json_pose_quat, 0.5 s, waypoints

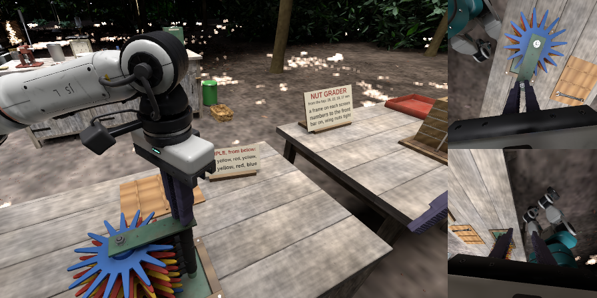R 415 -191 263, -25 43 -87, -86 -51 0, 50. L 360 191 225, 0 0 -100, 30 95 0, 12. Base. Camera 153 31 532, 78 29 -55, 35 -94 0
{"right": {"position": [0.415, -0.191, 0.263], "rotation": [0.127, -0.841, 0.476, 0.224], "gripper": 0.050}, "left": {"position": [0.360, 0.191, 0.225], "rotation": [0.001, 0.153, 0.988, 0.001], "gripper": 0.012}, "base": [0.000, 0.000, 0.000]}

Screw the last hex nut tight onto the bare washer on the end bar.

{"right": {"position": [0.414, -0.191, 0.263], "rotation": [0.127, -0.839, 0.479, 0.224]}, "left": {"position": [0.360, 0.191, 0.226], "rotation": [0.001, 0.096, 0.995, 0.000], "gripper": 0.027}}
